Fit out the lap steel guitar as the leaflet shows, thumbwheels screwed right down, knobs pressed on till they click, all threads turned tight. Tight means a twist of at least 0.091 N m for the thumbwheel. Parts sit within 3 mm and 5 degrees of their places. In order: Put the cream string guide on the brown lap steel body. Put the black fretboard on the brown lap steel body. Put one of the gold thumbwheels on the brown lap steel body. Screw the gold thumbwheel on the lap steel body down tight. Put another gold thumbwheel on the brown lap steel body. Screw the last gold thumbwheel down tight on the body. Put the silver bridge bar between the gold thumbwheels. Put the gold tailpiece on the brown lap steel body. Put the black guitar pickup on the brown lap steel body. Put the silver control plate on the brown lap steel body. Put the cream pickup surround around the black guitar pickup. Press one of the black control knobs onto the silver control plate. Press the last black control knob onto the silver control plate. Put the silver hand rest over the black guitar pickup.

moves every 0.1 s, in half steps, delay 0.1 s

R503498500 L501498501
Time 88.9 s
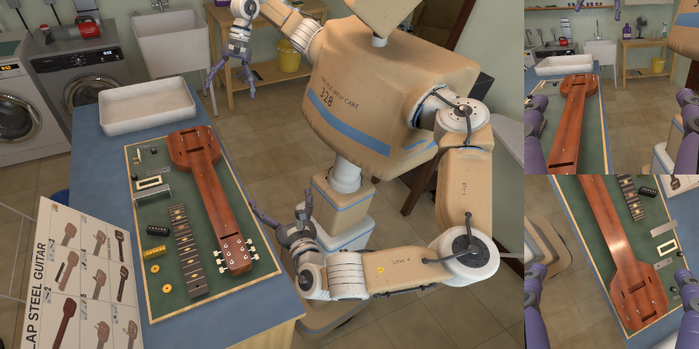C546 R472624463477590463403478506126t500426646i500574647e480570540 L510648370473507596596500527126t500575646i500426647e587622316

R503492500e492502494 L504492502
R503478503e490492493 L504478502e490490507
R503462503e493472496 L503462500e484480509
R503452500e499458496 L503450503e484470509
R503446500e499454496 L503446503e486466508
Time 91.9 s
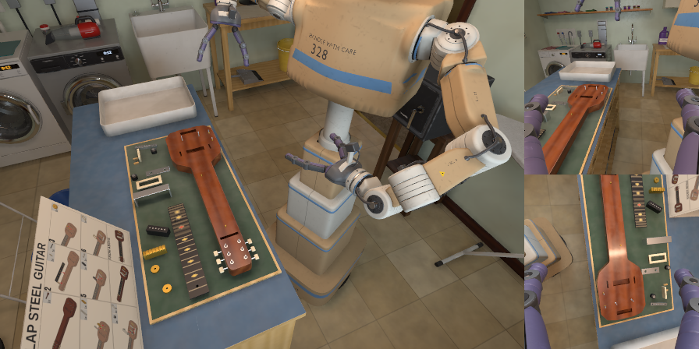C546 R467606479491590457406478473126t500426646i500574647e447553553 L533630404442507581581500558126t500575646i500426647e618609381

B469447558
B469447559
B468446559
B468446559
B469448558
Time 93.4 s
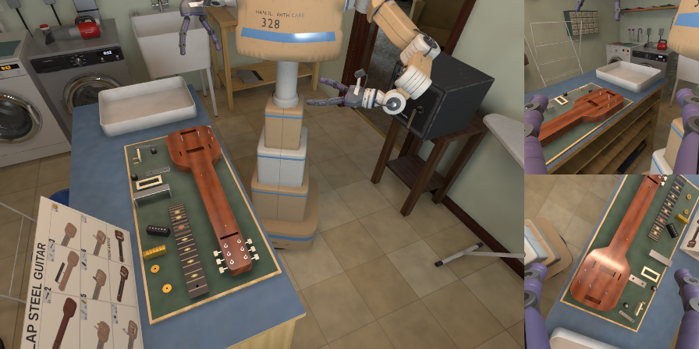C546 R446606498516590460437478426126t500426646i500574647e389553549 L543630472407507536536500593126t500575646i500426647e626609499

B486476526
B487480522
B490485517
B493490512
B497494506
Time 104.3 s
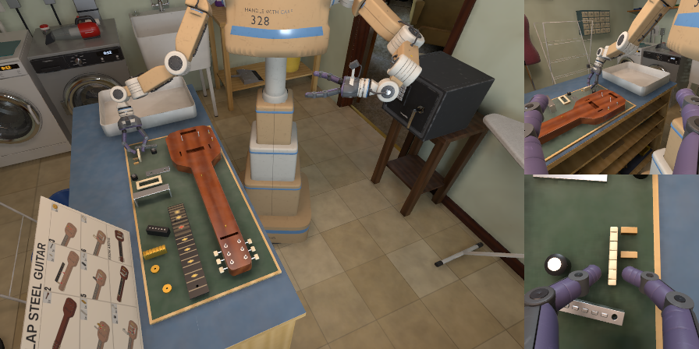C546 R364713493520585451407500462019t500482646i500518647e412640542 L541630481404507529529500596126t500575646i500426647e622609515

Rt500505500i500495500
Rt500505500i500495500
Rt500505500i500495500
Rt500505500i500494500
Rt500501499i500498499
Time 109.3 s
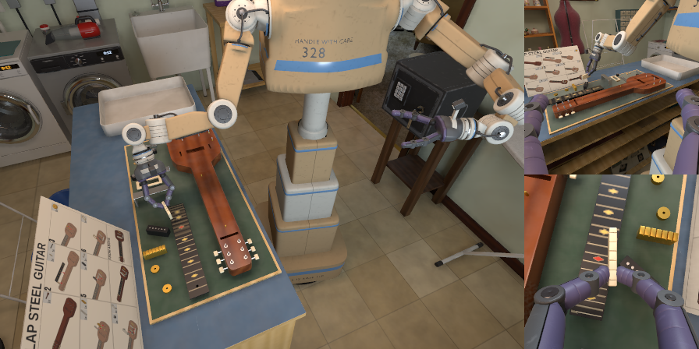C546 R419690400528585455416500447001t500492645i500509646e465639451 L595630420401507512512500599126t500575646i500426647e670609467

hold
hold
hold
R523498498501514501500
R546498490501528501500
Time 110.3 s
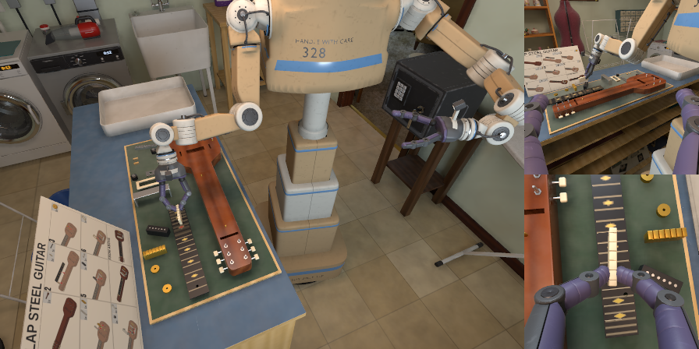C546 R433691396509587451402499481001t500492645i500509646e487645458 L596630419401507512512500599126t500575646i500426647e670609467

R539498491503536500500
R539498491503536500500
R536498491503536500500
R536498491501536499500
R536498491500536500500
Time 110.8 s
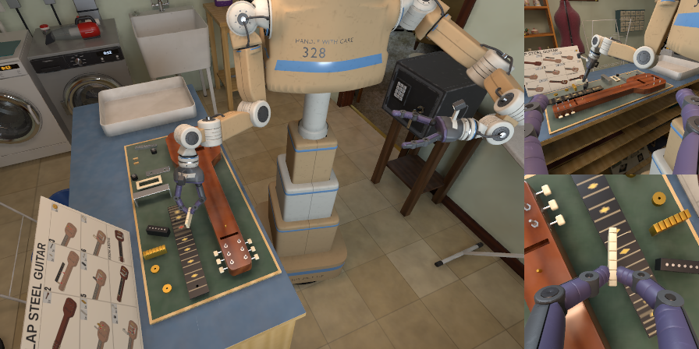C546 R442691394492588454401499515001t500492645i500509646e489651473 L596630419401507512512500599126t500575646i500426647e669609467

R537498490500536500500
R537498490501536499500
R537498490503536497500
R539500491503536497500
R539500491503536497500
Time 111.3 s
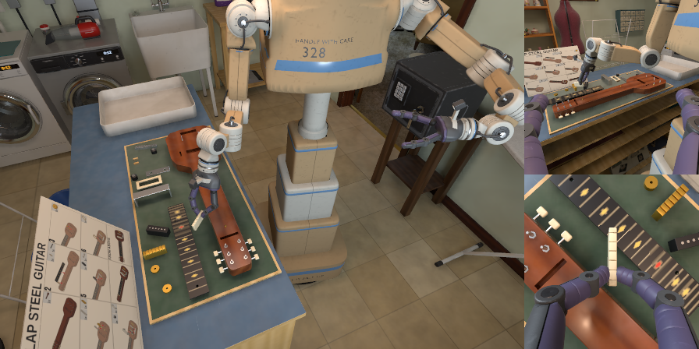C546 R452691391477589460412499548001t500492645i500509646e471652477 L596630419401507512512500599126t500575646i500426647e669609467

R539498491504534499500
R539498491504536499500
R539498491503536497500
R540496490503536497500
R540496490503534497500
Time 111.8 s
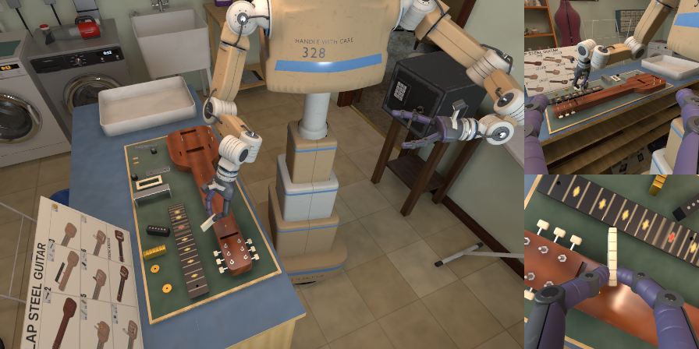C546 R462692388466590472433498574001t500492645i500509646e462643461 L595630419401507512512500599126t500575646i500426647e670609467

R543498490503536497500e530478450
R547502489503536497500
R549510488501534499500
R547518489500530497500
R533526494499518499500
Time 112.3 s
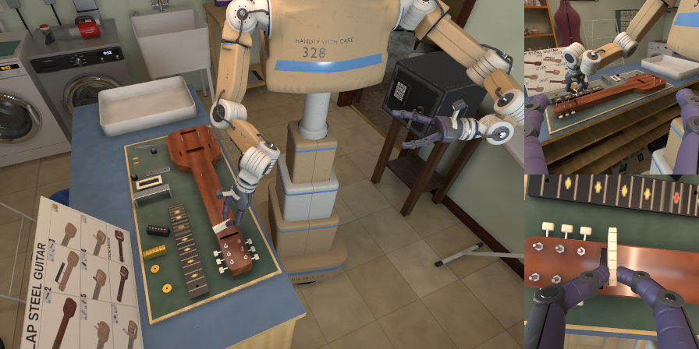C546 R473695385461591486460497591001t500492645i500509646e475639450 L596630419401507512512500599126t500575646i500426647e670609467

R516530499
R503520503
hold
R498498504500500500500
hold
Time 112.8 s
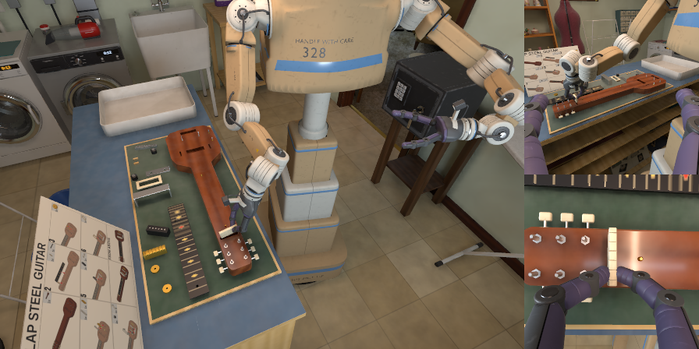C546 R475699385460591487462497593001t500492645i500509646e481640450 L596630419401507512512500599126t500575646i500426647e670609467

hold
R497496503499500499500
R497498503502500493500
R496502501505502490500
R497504500506502489500
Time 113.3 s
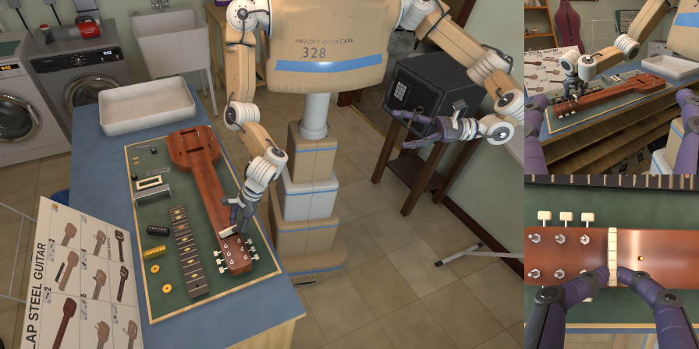C546 R475700384464593489463497593001t500492645i500509646e482640451 L596630419401507512512500599126t500575646i500426647e670609467

R496504501503502489500
R497502503502502493500
R500502503t500528483i500457466
hold
R499498501
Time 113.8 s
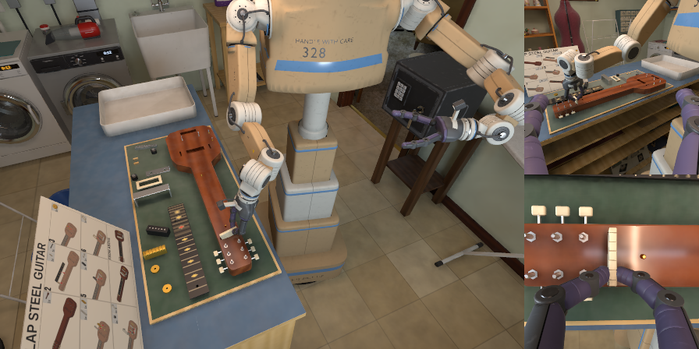C546 R476702384469595491464497593001t500492645i500509646e483640450 L596630419401507512512500599126t500575646i500426647e670609467

hold
R498498504
R497498506
R497498506
R497498503499500501500
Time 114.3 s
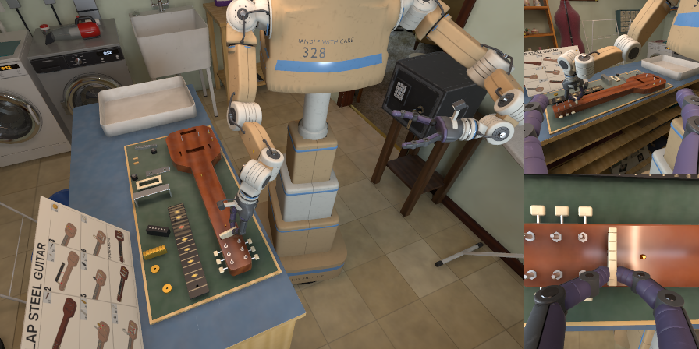C546 R475702384469594491464497593001t500492645i500509646e483640451 L596630419401507512512500599126t500575646i500426647e670609467

R499500501498500504500
R499500501498500504500
R496500501498500504500
R497502503497500506500
R500502503497500506500
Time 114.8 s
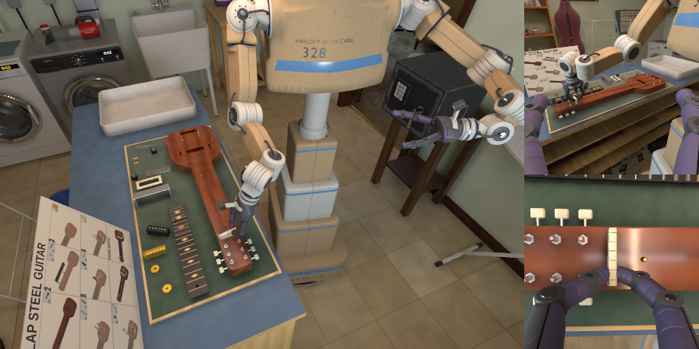C546 R475703384465593490464497593001t500492645i500509646e484640451 L596630419401507512512500599126t500575646i500426647e670609467

R501504504496500507500
R501504504495500510500
R501506504497500508500
R501504504497500506500
R500502503498500504500
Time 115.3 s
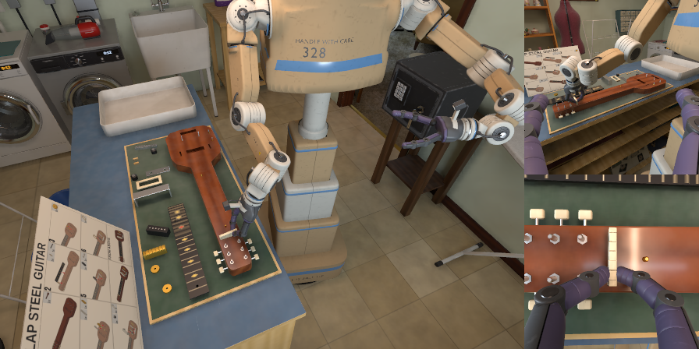C546 R475705384458590487464497593001t500492645i500509646e486641451 L596630419401507512512500599126t500575646i500426647e670609467

R500500503
R498498504
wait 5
R497498503
hold
hold
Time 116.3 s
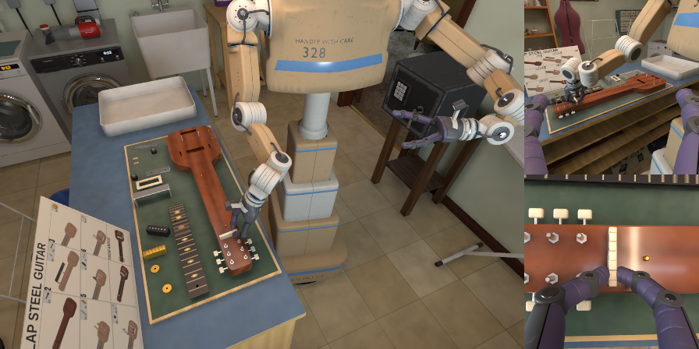C546 R475705384457589487464497593001t500492645i500509646e486641451 L596630419401507512512500599126t500575646i500426647e670609467

Rt500521488i500465476
Rt500508497i500486494
Rt500499500i500501500
Rt500497500i500503500
hold
hold
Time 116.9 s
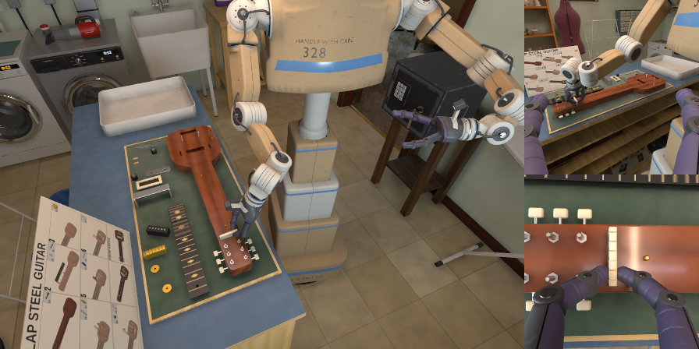C546 R475705384457590487464497593006t500489645i500512646e486640451 L596630419401507512512500599126t500575646i500426647e670609467

R497492503t500499500
R497472503
R497448503
R497436503t500499500i500501500e458482476
R497434503t500498501e447478476
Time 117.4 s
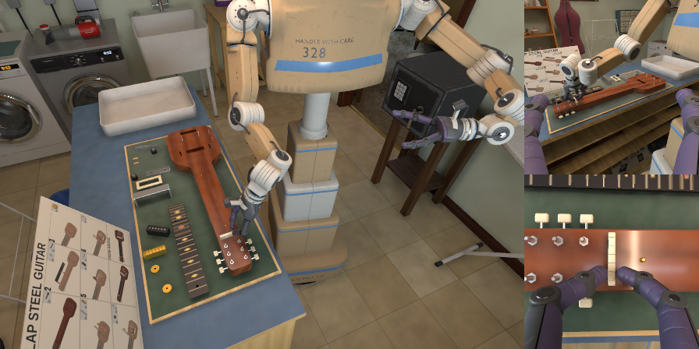C546 R475698384458590486464497593008t500488645i500513646e480639449 L596630419401507512512500599126t500575646i500426647e670609467

R496460504t500498501
R497482503t500498501i500501501
hold
Ri500501500
hold
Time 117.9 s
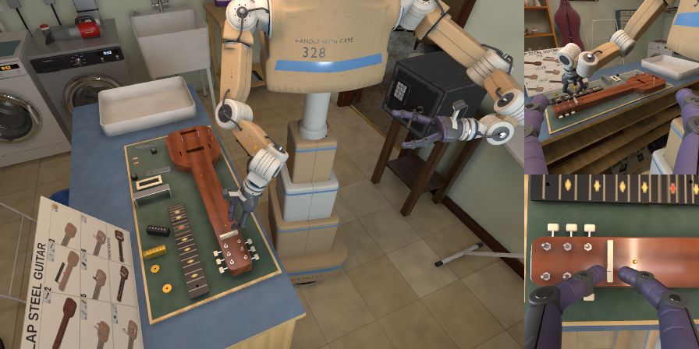C546 R475692384457590487464497593012t500485646i500514647e476637447 L596630419401507512512500599126t500575646i500426647e670609467

hold
B499496500
R498496504 B494486500
B489475500
B486468500
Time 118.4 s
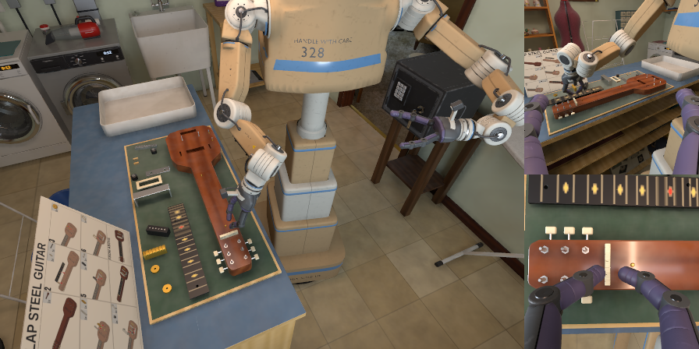C546 R470692386457589487464497593012t500485646i500514646e469637448 L591630421401507512512499599126t500575646i500426647e664609469

B486470500
B490479500
hold
hold
hold
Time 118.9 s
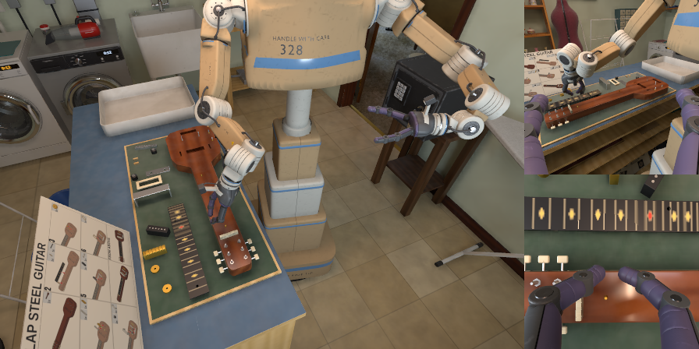C546 R460692389458590487464497593012t500485646i500514646e461636451 L580630424401507512512500599126t500575646i500426647e654609471

hold
hold
hold
hold
hold
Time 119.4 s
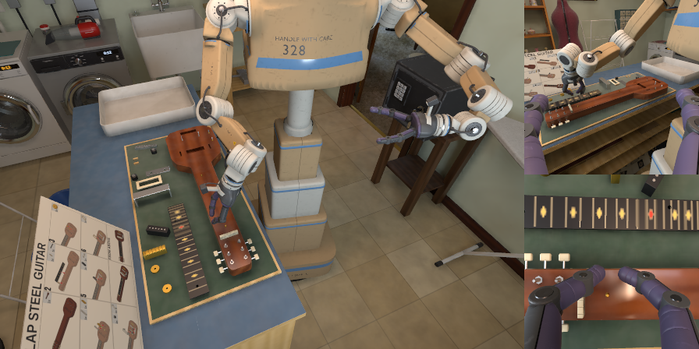C546 R460692389458590487464497593012t500485646i500514646e460637451 L580630424401507512512500599126t500575646i500426647e654609471

R489496500499486501500t500496500i500504500
R476498498497470503500t500484500i500515500
R472500499497464503500t500473500i500527500
R476498498496464504500t500476500i500525500
R479498498496464504500i500516500
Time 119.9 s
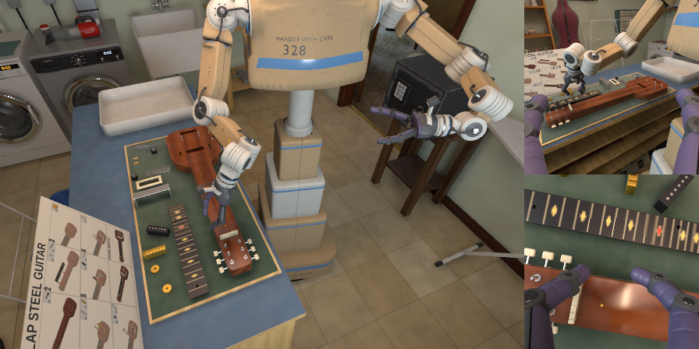C546 R455692387460588475443497582059t500461646i500536647e454640457 L580630424401507512512500599126t500575646i500426647e654609471

R480498496496464504500
R482498498494464503500
R480498499494464503500
R480498499494464503500
R482498498494464503500
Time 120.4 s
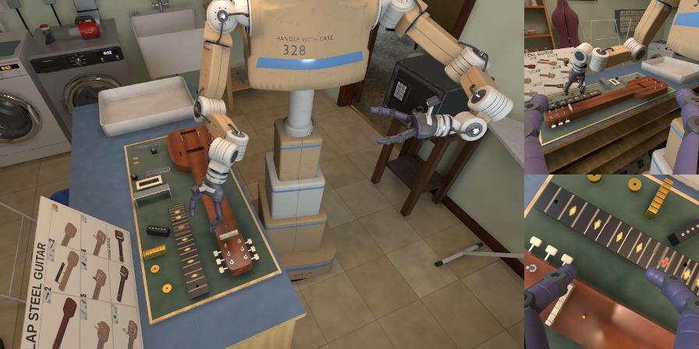C546 R451692385469586460419498559070t500456646i500543647e453647470 L580630424401507512512500599126t500575646i500426647e654609471

R482498498493464504500
R480498496491464503500
R480498496493464501500
R480498499493464501500
R480498499493466501500
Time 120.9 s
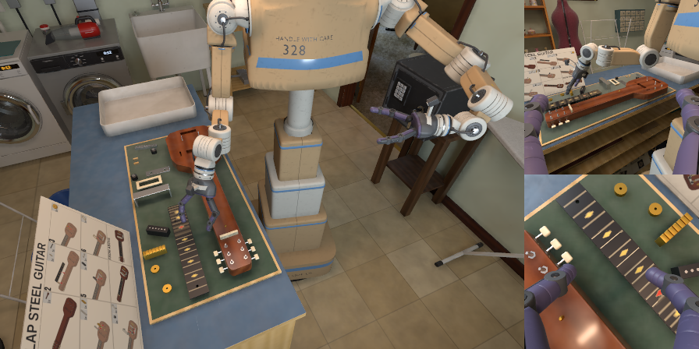C546 R446692384483583447404499529071t500456646i500543647e463653481 L580630424401507512512500599126t500575646i500426647e654609471

R479500498493466501500
R477502496492464500500
R479502498492464500500
R479502498493464498500e510486458
R479504498494464500500e492484450
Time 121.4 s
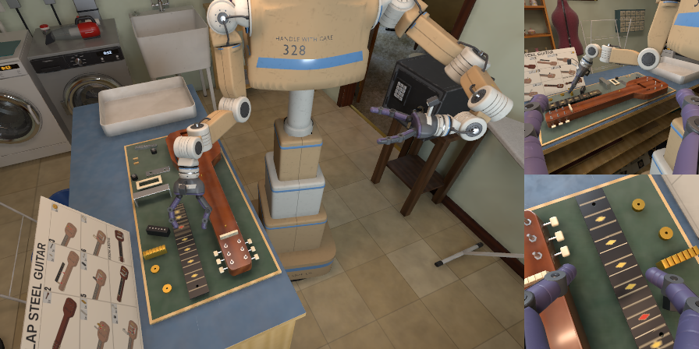C546 R441693382502580439400500497071t500456646i500543647e473651476 L580630424401507512512500599126t500575646i500426647e654609471

R477506496494464500500
R477508496494464497500
R476510495493462496500
R478516494494464497500
R483530497496480498500
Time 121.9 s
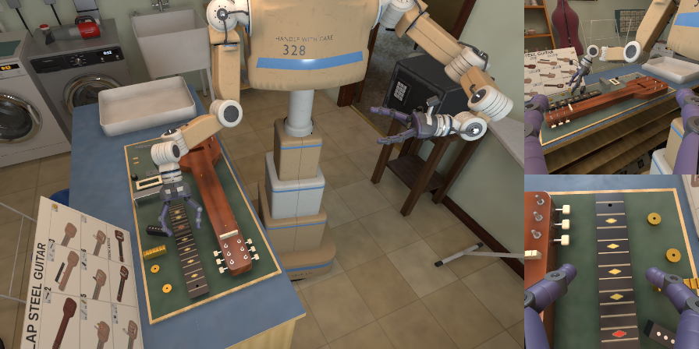C546 R436697380523576439407500464071t500456646i500543647e463646464 L580630424401507512512500599126t500575646i500426647e654609471

R489540500499494499500
R494528503
hold
hold
hold
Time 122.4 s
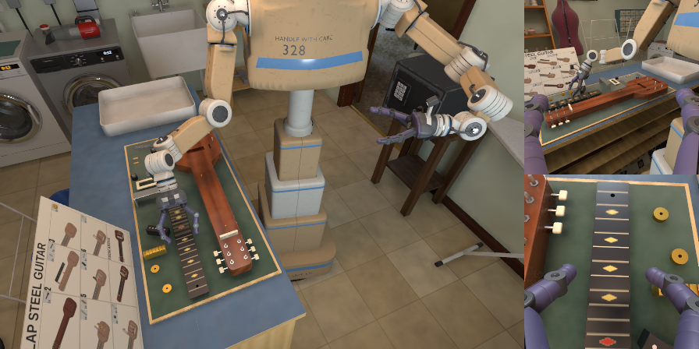C546 R435703380526575439408500461071t500456646i500543647e458646465 L580630424401507512512500599126t500575646i500426647e654609471

hold
hold
R501518504
R503540506
R501546504
R500540503
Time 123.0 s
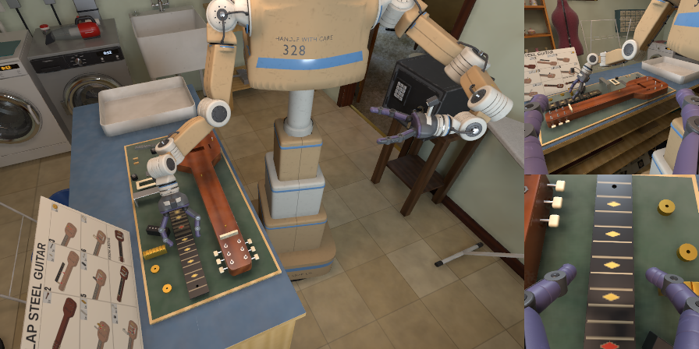C546 R435710380526575439408500461071t500456646i500543647e455646466 L580630424401507512512500599126t500575646i500426647e654609471

R501532504
R498524504
R500510503
hold
hold
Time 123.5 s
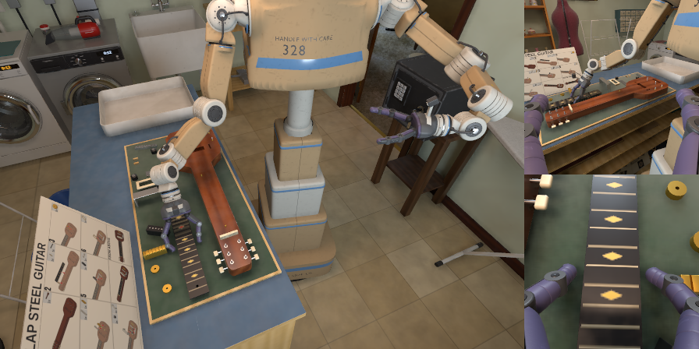C546 R435716380526575439408500461071t500456646i500543647e453645466 L580630424401507512512500599126t500575646i500426647e654609471

Rt500505500i500495500
hold
Rt500505500i500495500
Rt500505500i500495500
Rt500505500i500495500
Rt500505500i500495500
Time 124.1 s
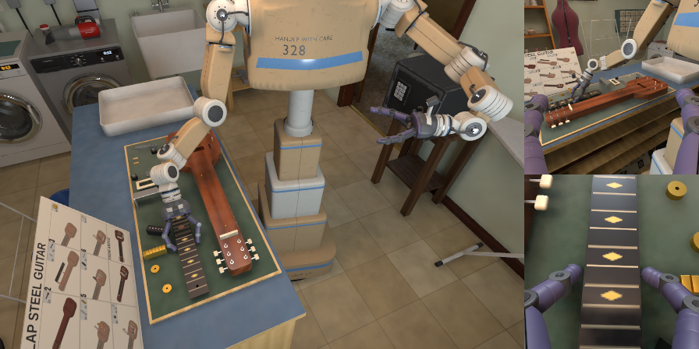C546 R435716380525575440408500461058t500463646i500537647e453645466 L580630424401507512512500599126t500575646i500426647e654609471

Rt500502500i500500499
Rt500513497i500481496
Rt500526492i500462487
Rt500535486i500450477
hold
Rt500535486i500450476
hold
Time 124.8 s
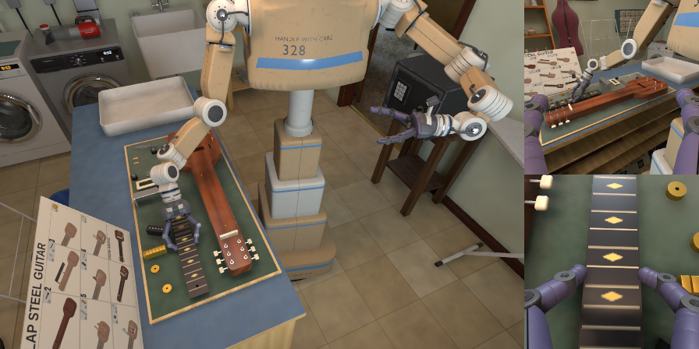C546 R435715380525575439408500461048t500469645i500534646e453645466 L580630424401507512512500599126t500575646i500426647e654609471

R501504504t500529489i500456479
hold
R499498501500500500500t500531488
hold
hold
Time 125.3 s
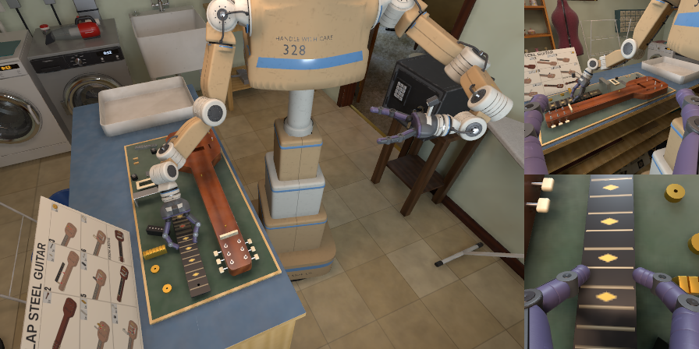C546 R435715380526575440408501461042t500470645i500529645e453645465 L580630424401507512512500599126t500575646i500426647e654609471

hold
hold
R500496503500500500500
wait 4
Rt500530489i500460482
Rt500515496i500478493
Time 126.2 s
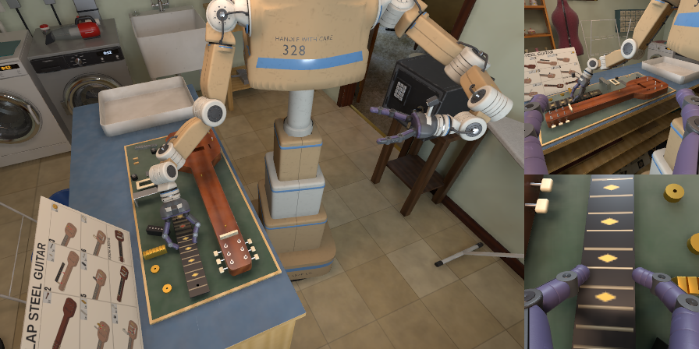C546 R435715380526575440408501461042t500469645i500528645e453645466 L580630424401507512512500599126t500575646i500426647e654609471

Rt500495501i500503501
Rt500487501i500515502
Rt500485500i500518501
Rt500486500i500514500
Rt500492500i500505500
Rt500499500
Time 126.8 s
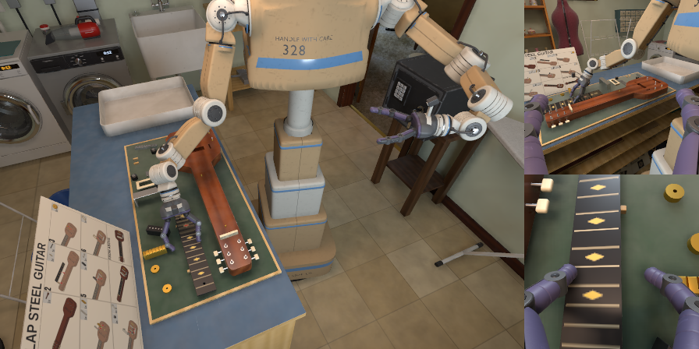C546 R435715380526575440408501461073t500453646i500543647e453645466 L580630424401507512512500599126t500575646i500426647e654609471

R500486503t500503500
R501466504t500504500
R501450504
R503442503
R501450501i500499500
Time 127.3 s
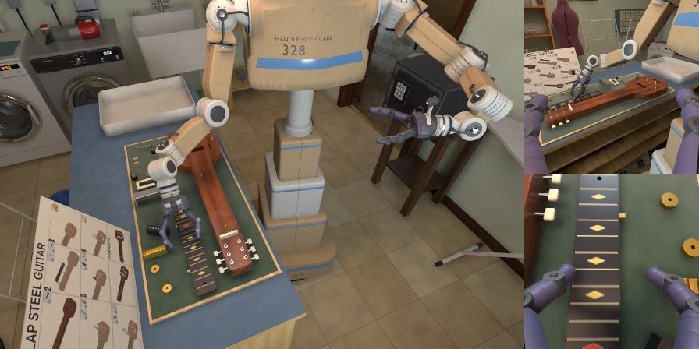C546 R435707380526575440408500462072t500455646i500544647e457646466 L580630424401507512512500599126t500575646i500426647e654609471

R501474501
hold
hold
hold
hold
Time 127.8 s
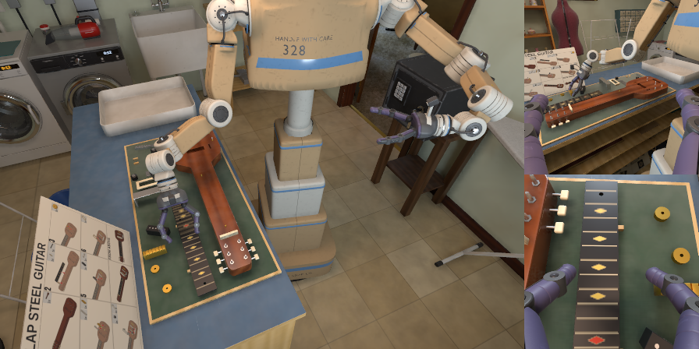C546 R435703380526575440408501461071t500456646i500543647e458646465 L580630424401507512512500599126t500575646i500426647e654609471

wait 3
R517496509500496500500
R532496514
R524496511499496501500
hold
R500498503500500500500
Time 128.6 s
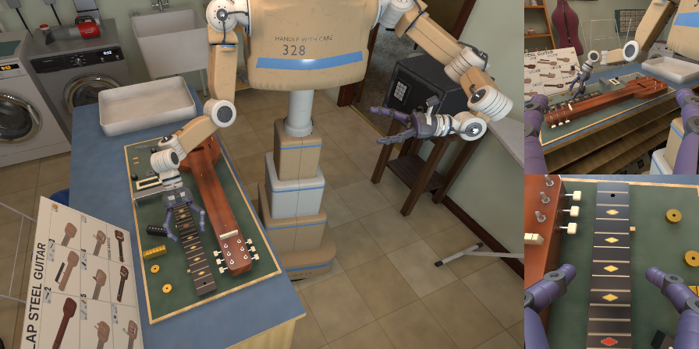C546 R440703382527575440409500459071t500456646i500543647e461647466 L580630424401507512512500599126t500575646i500426647e654609471

hold
hold
R498518504
R498540504
R497546503
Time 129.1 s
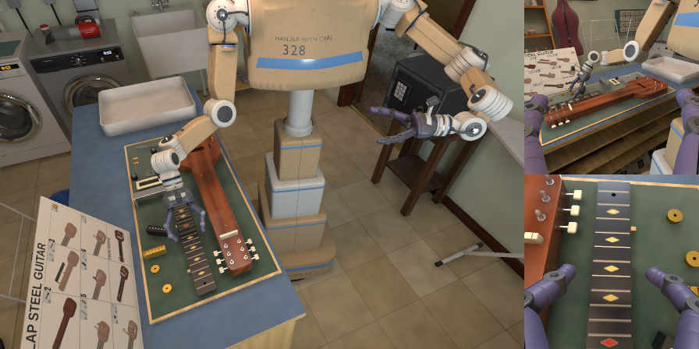C546 R440706382527575440409500459071t500456646i500543647e460647467 L580630424401507512512500599126t500575646i500426647e654609471

R500542503
R500532503
R500522503
R498510504
hold
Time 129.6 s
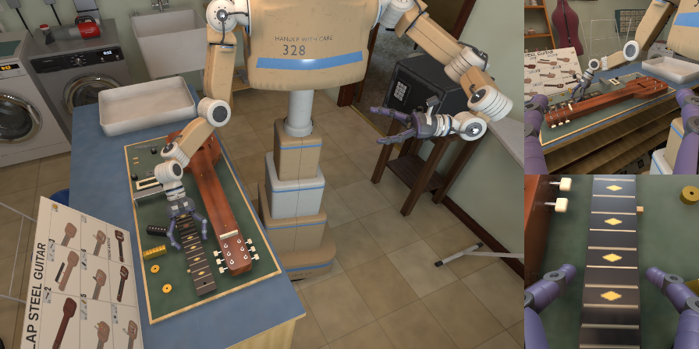C546 R439716382527575440409500459071t500456646i500543647e456647468 L580630424401507512512500599126t500575646i500426647e654609471

hold
Rt500505500i500495500
hold
Rt500505500i500495500
Rt500505500i500495500
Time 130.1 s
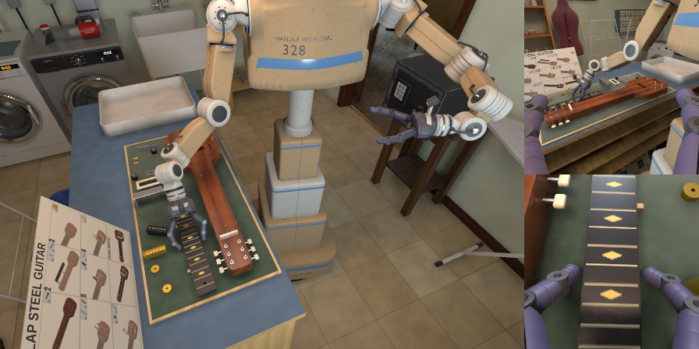C546 R439716382527575440409500459062t500460646i500539647e456647468 L580630424401507512512500599126t500575646i500426647e654609471

Rt500505500i500495500
Rt500505500i500495500
Rt500499500i500499500
Rt500513498i500481496
Rt500526493i500462487
Rt500536486i500450476
hold
Rt500536486i500450476
hold
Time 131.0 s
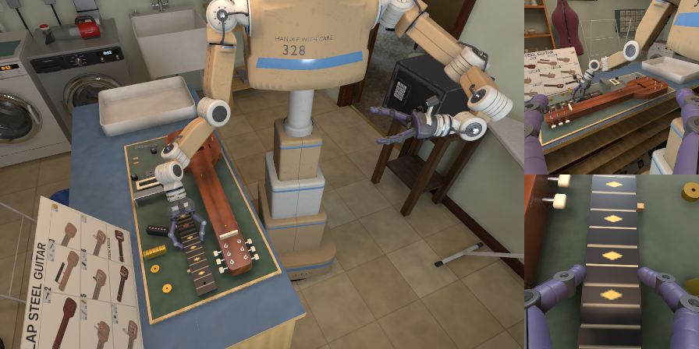C546 R439716382527575440409500459051t500467645i500534646e456647468 L580630424401507512512500599126t500575646i500426647e654609471

hold
R500488503
R500476503
R501456501
R503434503
R505414514
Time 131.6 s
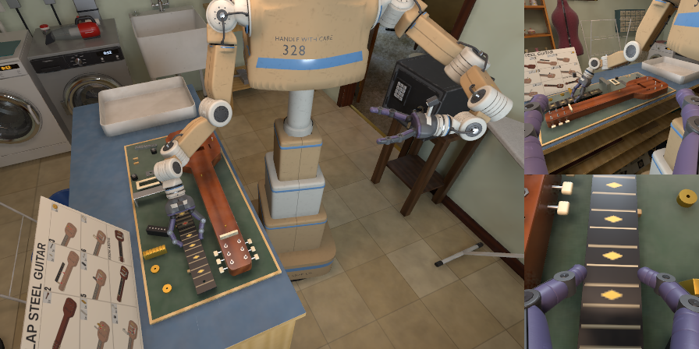C546 R439710382527575440409500459051t500467645i500534646e460647468 L580630424401507512512500599126t500575646i500426647e654609471

R509406530
R513434546
R516462559e552482468
R516478564500500500500e561462443
R516488567500502500500e568436420
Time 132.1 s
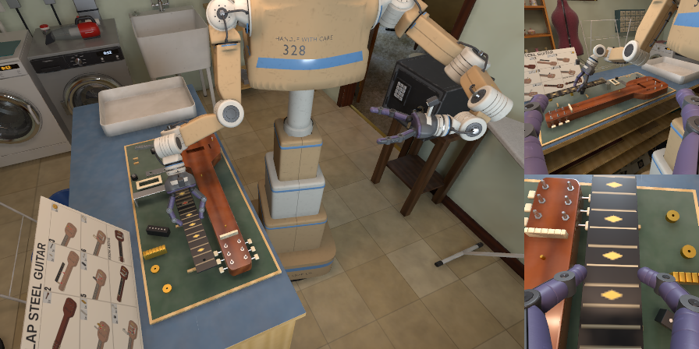C546 R442693393526575439408499460051t500467645i500534646e474643460 L580630424401507512512500599126t500575646i500426647e654609471

R523496574e558420416
R531496583503498497500e541418426
R534496595e525426441
R532500602503500497500e511440457
R529512593e518472484
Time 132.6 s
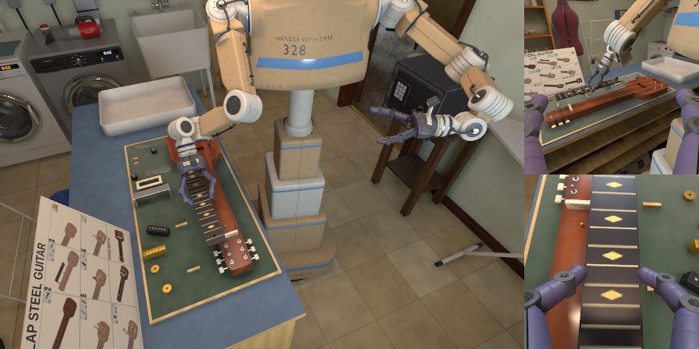C546 R449693414525575439408499461051t500467645i500534646e483622440 L580630424401507512512500599126t500575646i500426647e654609471

R523524574e532504511
R513534546e536526530
R505538523e530532535
R501524510
R500506506
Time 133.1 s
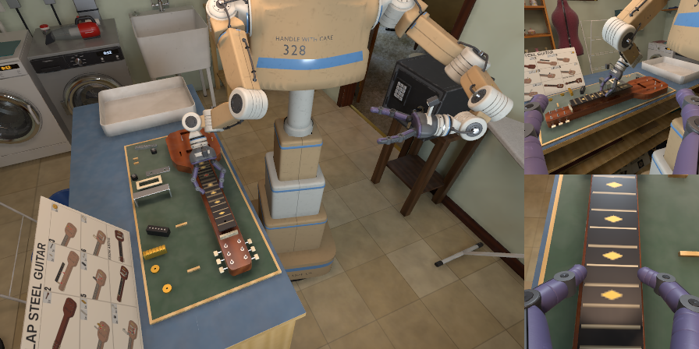C546 R453702427526575439408500461051t500467645i500534646e488625445 L581630424401507512512500599126t500575646i500426647e654609471

hold
hold
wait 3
R497498503
hold
hold
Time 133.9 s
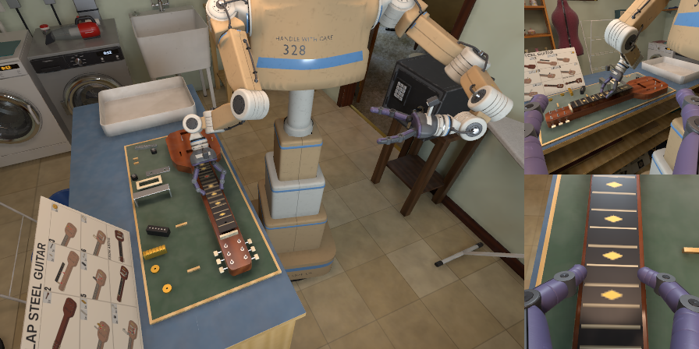C546 R453702427526575440408500461051t500467645i500534646e488626445 L580630424401507512512500599126t500575646i500426647e654609471

hold
hold
R499498501500502500500
R499502501
R500506503
R498506504
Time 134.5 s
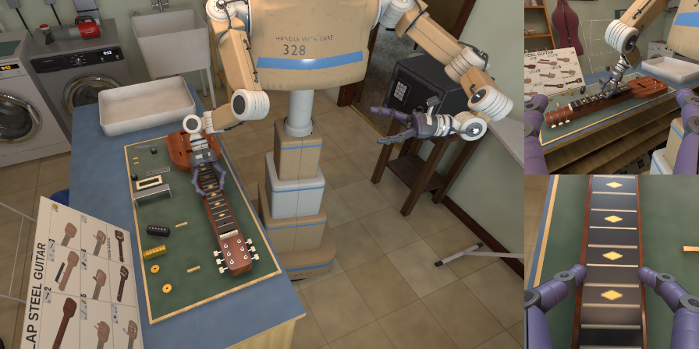C546 R453703427525575439408500462051t500467645i500534646e488626445 L580630424401507512512500599126t500575646i500426647e654609471

R498508504
R497508503
R500508503
R500506503
hold
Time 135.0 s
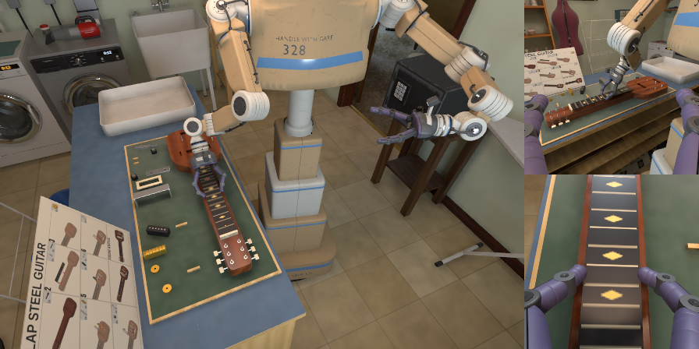C546 R453706427525575439408500462051t500467645i500534646e489628447 L580630424401507512512500599126t500575646i500426647e654609471

R500496503
hold
R497498503
hold
hold
